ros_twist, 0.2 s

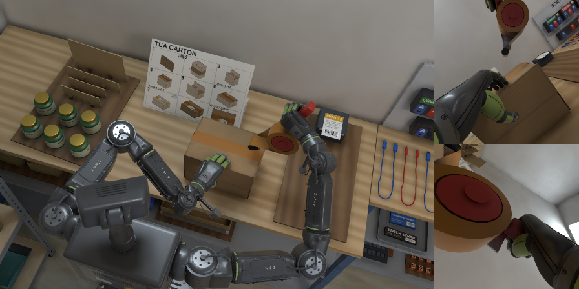R 588 -352 441, 99 7 -10, -5 98 21, 0, tips 9 56 108, 20 35 77, 6 37 76, -8 25 74, -19 26 73. L 417 -175 178, 59 -16 -79, -76 23 -61, 71, tips 15 -4 124, 21 -90 126, 4 -90 125, -13 -91 122, -27 -90 109. Base. Camera -322 -288 1582, 51 10 -85, 29 -95 7

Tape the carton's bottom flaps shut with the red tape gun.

right_twist: {linear: {x: 0.017, y: -0.077, z: -0.071}, angular: {x: 1.55, y: 0.42, z: -0.38}}
right_gripper: {position: 0.000}
right_thumb: {thumb_x: 0.000, thumb_y: 0.000, thumb_z: 0.000}
right_index: {index_x: 0.003, index_y: 0.002, index_z: -0.010}
right_middle: {middle_x: 0.002, middle_y: 0.007, middle_z: -0.003}
right_ring: {ring_x: 0.000, ring_y: 0.000, ring_z: 0.000}
right_little: {little_x: 0.000, little_y: 0.000, little_z: 0.000}
left_twist: {linear: {x: 0.000, y: 0.000, z: 0.000}, angular: {x: 0.00, y: 0.00, z: 0.00}}
left_gripper: {position: 0.056}
left_thumb: {thumb_x: 0.000, thumb_y: 0.000, thumb_z: 0.000}
left_index: {index_x: 0.000, index_y: 0.000, index_z: 0.000}
left_middle: {middle_x: 0.000, middle_y: 0.000, middle_z: 0.000}
left_ring: {ring_x: 0.000, ring_y: 0.000, ring_z: 0.000}
left_little: {little_x: 0.000, little_y: 0.000, little_z: 0.000}
cmd_vel: {linear: {x: 0.000, y: 0.000}, angular: {z: 0.00}}
